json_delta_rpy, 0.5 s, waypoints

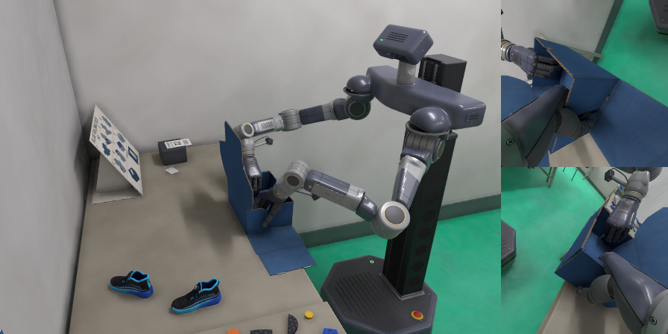R 560 -111 5, 6 2 -100, -3 100 2, 8, tips 15 36 125, 21 59 126, 4 59 126, -13 59 122, -28 60 109. L 592 112 16, 52 14 -84, 13 96 24, 2, tips 16 -34 125, 21 -53 126, 5 -49 123, -11 -46 120, -27 -51 109. Base. Camera 943 1203 816, -24 -86 -46, -96 28 -2

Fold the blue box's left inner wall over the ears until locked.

{"right": {"position": {"x": -0.8, "y": -3.7, "z": -9.6}, "rotation": {"roll": -6.6, "pitch": 0.0, "yaw": -0.4}, "grip": 0.00, "thumb": {"thumb_x": 5.0, "thumb_y": 37.2, "thumb_z": -19.5}, "index": {"index_x": -0.9, "index_y": -20.4, "index_z": -9.0}, "middle": {"middle_x": 1.0, "middle_y": -11.3, "middle_z": -5.3}, "ring": {"ring_x": 0.8, "ring_y": -7.5, "ring_z": -2.3}, "little": {"little_x": 1.4, "little_y": -6.9, "little_z": -0.6}}, "left": {"position": {"x": -21.4, "y": 7.4, "z": 79.5}, "rotation": {"roll": -13.7, "pitch": 6.2, "yaw": 4.1}, "grip": 0.49, "thumb": {"thumb_x": -1.3, "thumb_y": 18.2, "thumb_z": -0.8}, "index": {"index_x": -0.1, "index_y": -25.1, "index_z": -1.4}, "middle": {"middle_x": -0.5, "middle_y": -27.1, "middle_z": 2.3}, "ring": {"ring_x": -1.0, "ring_y": -31.5, "ring_z": 1.1}, "little": {"little_x": -0.7, "little_y": -26.4, "little_z": 0.9}}, "base": {"forward": -0.1, "left": -0.2, "turn_left": 0.0}}
